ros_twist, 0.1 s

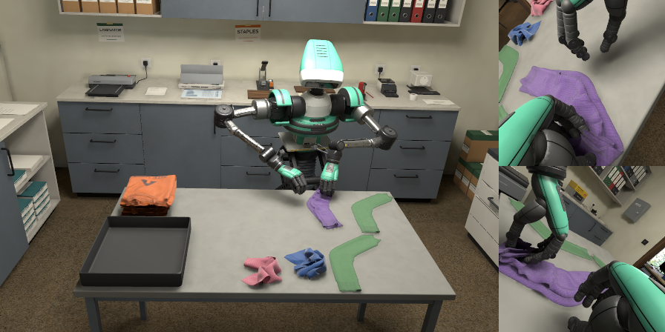R 490 -228 55, 28 25 -93, 68 63 38, 20, tips 15 29 124, 21 65 125, 4 65 125, -13 65 122, -28 68 110. L 460 -85 27, -13 9 -99, -78 60 16, 25, tips 15 -27 124, 21 -66 125, 4 -67 125, -13 -67 122, -28 -69 109. Base. Camera 2092 -903 1012, -87 23 -44, 25 97 3

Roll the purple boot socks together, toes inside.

right_twist: {linear: {x: 0.000, y: 0.000, z: 0.000}, angular: {x: 0.00, y: 0.00, z: 0.00}}
right_gripper: {position: 0.021}
right_thumb: {thumb_x: 0.000, thumb_y: 0.000, thumb_z: 0.000}
right_index: {index_x: 0.000, index_y: 0.000, index_z: 0.000}
right_middle: {middle_x: 0.000, middle_y: 0.000, middle_z: 0.000}
right_ring: {ring_x: 0.000, ring_y: 0.000, ring_z: 0.000}
right_little: {little_x: 0.000, little_y: 0.000, little_z: 0.000}
left_twist: {linear: {x: 0.011, y: -0.009, z: 0.003}, angular: {x: -0.13, y: -0.18, z: 0.00}}
left_gripper: {position: 0.034}
left_thumb: {thumb_x: 0.000, thumb_y: 0.057, thumb_z: 0.000}
left_index: {index_x: -0.002, index_y: -0.057, index_z: 0.000}
left_middle: {middle_x: 0.000, middle_y: -0.046, middle_z: 0.000}
left_ring: {ring_x: 0.000, ring_y: -0.057, ring_z: 0.000}
left_little: {little_x: 0.000, little_y: -0.058, little_z: 0.000}
cmd_vel: {linear: {x: 0.000, y: 0.000}, angular: {z: 0.00}}
